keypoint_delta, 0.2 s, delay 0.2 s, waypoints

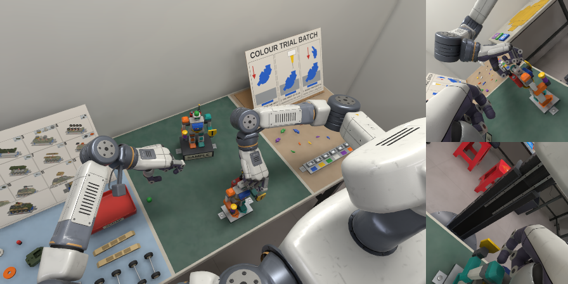R 163 810 467, -13 99 -7, 51 0 -86, 17, tips 17 24 108, 18 68 108, 7 45 63, -10 43 56, -22 42 51. L -92 727 436, 24 97 9, -91 26 -33, 21, tips 17 -22 106, 17 -72 107, 6 -44 74, -10 -40 66, -21 -39 59. Base. Camera 960, 4 79 61, 100 -5 0

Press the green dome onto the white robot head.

R501497501497499503502499495t500497500i499505499m500499510r500497508l501498506 L499503501495501498504499500t499501500i499499500m500500499r500500500l500500499 B500500501
